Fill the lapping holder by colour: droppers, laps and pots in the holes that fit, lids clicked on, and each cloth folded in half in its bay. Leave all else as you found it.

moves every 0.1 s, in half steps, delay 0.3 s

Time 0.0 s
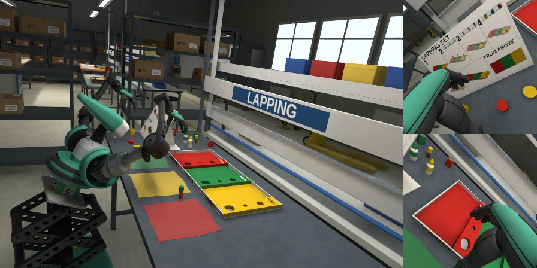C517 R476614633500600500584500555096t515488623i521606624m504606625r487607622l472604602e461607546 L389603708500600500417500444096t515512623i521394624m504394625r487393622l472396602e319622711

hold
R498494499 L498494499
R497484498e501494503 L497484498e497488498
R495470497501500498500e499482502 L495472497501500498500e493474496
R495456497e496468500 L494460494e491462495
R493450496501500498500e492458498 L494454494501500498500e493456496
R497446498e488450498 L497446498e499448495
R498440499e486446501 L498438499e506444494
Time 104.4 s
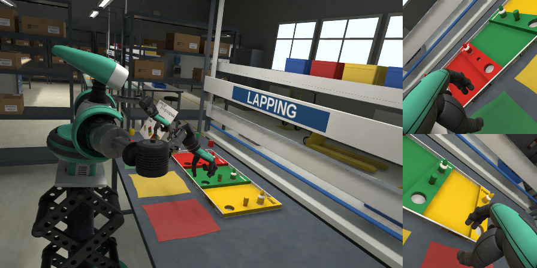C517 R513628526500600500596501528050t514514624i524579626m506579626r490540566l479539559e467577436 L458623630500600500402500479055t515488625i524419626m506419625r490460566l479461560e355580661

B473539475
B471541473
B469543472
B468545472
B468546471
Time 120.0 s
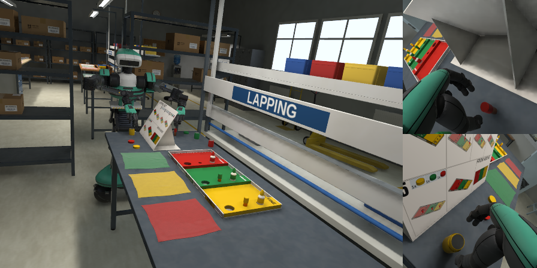C517 R386640754499600500563500423067t515506624i524588626m506588626r490540566l479539559e291582799 L470638775499600500510500599047t515484624i524422626m506423625r490460566l479461560e457595881

R498504499t500503500i499498500m500497500 L497502501t500497500i500503500m500503500
R498512499501500498500t500504500i499499500m500498500 L494508503501498498500t500496500i500502500m500502500r500500499
R497522501t500509500i499497500m500496499r500500498l500501498 L491516504t500491499i499504499m500504499r500500497l500500498
R497528501t500501500i500501500m500499500r500500501l501500500 L489522503t500499500i500501500m500501500r500500499l500501500
R497536501t500504500i500497500m500497500r500500499 L490532501t500496500i500504500m500503500
R500542500t500497500i500499500m500500501r500500501l500500501 L495538501t500503500i501500500m500500501r500500502l500500501
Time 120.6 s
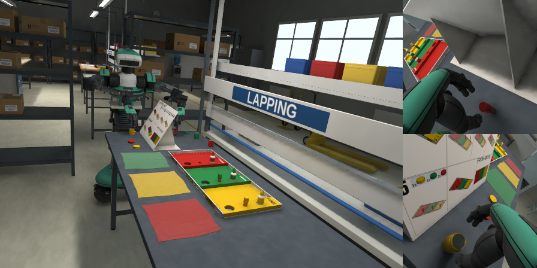C517 R386642754500600500563500423062t515509624i523586626m506586626r490540566l478539559e291582799 L469640775500600500510500600042t515481624i524424626m506425625r490460566l479461559e457596881

R500540500 L499538502r500500501
R502532501m500501500 L500530500i500499500m500499500
R500524500 L500522500
R500518500 L500514500
L500508500
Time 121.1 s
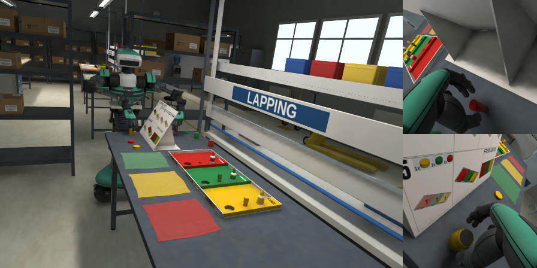C517 R386652754500600500563500423060t515510624i523585626m506584626r490540566l478539559e291588800 L468649776500600500510500600039t515480624i524426625m506426626r490460566l479461559e456599882

hold
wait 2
Rt500505500i500496500m500495500 Lt500495500i500505500m500505500
hold
Rt500505500i500496500m500495500 Li500505500m500505500
Rt500504500i500495500m500495500 Lt500497500i500505500m500505500
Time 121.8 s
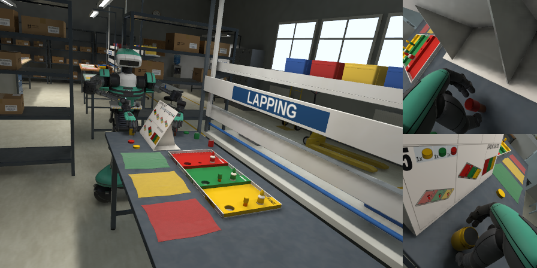C517 R386654754500600500563500423060t515510624i523585626m506585626r490540566l478539559e291589800 L467651776500600500510500600040t515481624i524426625m506426625r490460566l479461559e456600882

Rt500504500i500495500m500495500 Lt500497500i500505500m500505500
Rt500504500i500495500m500495500 Lt500497500i500505500m500505500
Rt499504500i500495500m500495500 Lt500497500i500505500m500505500
Rt499504500i500494500m500495500 Lt500496500i500505500m500505500
Rt500504500i500494500m500495500 Li500505500m500505500
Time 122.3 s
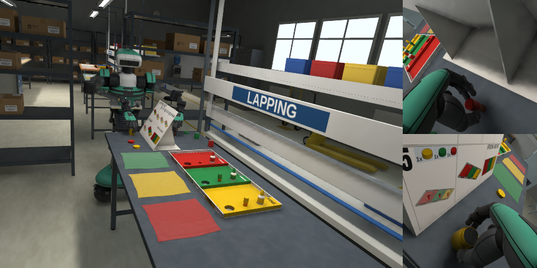C517 R386654754500600500563500423045t516517624i523577626m506576626r490540566l478539559e291589800 L467651776500600500510500600025t515474624i524435625m506435625r490460566l479461559e456600882

Rt500499500i500494500m500499500 Lt500496500i500505500m500505500
Rt500503499i500499499m500498499 Lt500501500i500506500m500500499
Rt501509499i500498499m500496499r500500499l501500499 Lt500499500i500503500m500502499
Rt501515498i500496499m500494498r500500497l501500497 Lt500493499i499502499m500504499
Rt501514497i500494499m500494498 Lt501487497i499502498m500506498r500500497l501500497
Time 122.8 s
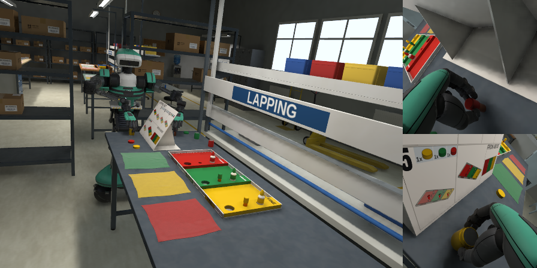C517 R386654754500600500563500423038t515518625i523570626m506571626r490540566l478539559e291589800 L467651776500600500510500600017t515472625i524442626m506440626r490460566l479461559e456600882

Rt501514498i499492499m500492498r500500497 Lt501488497i499503498
Rt501513497r500500497l501500498 Lr500500497
Rl501500498 Lt500491498r500500497l501500498
Rt501514497r500500497l500500498 Li499505499r500500497l501500498
Rr500500497l500500498 Ll500500498
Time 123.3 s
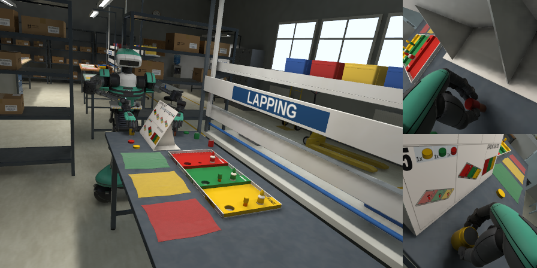C517 R386654754500600500563500423035t515520624i524570626m506571625r490540562l479539556e291589800 L467651776500600500510500600015t516471624i524442625m507440626r490460563l479461557e456600882

Lr500500497l500500498
Rr500501498l500501498
L499498502t500490497i499504498r500499497l500499498
R499490502 L501488503
R499480502r499501499l500501499 L501476505
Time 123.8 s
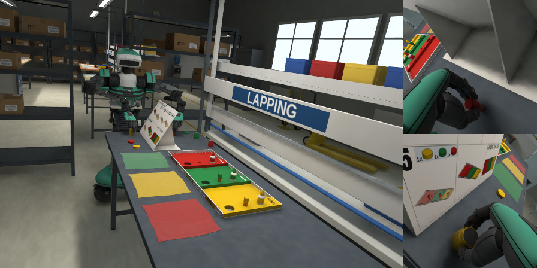C517 R386654754500600500563500423035t515520624i524570626m506570626r490540559l479539553e291589800 L467651776500600500510500600015t516471625i524443626m507441625r490460559l479461554e456600882

R499466502e494480499 L500462512r499499499l500499499
R494458503498502499500e490476497 L496456519
R482452508498504499500r500501499l500501499e478474499 L493456537t501489497m499506498r500499499l500499499e523480541
R469458514500506500500 L486464557502498501500t501487497i499505499r500498499l500499499e528480560
R454464520500510500500 L482472572502496501500i499505498m499507497e529482579
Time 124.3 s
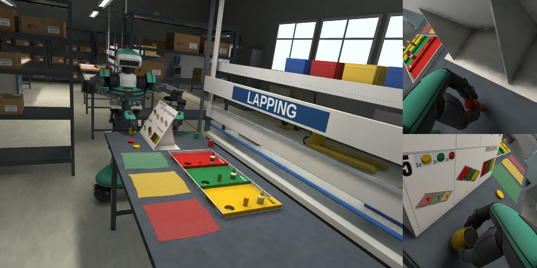C517 R386651754500600500563500423035t515520624i524570626m506570626r490541557l478541552e291587800 L468647777500600500510500600015t515471624i524443625m507441625r490459557l479460552e457599883

R442478525502512501500 L475482580502496501500i499506498e525486581
R437480526502512501500 L476484583501496503500
R433484529502512501500 L476484583501496503500
R433484529500514500500 L476484583502494501500
R434482527500514500500 L472484581502492501500
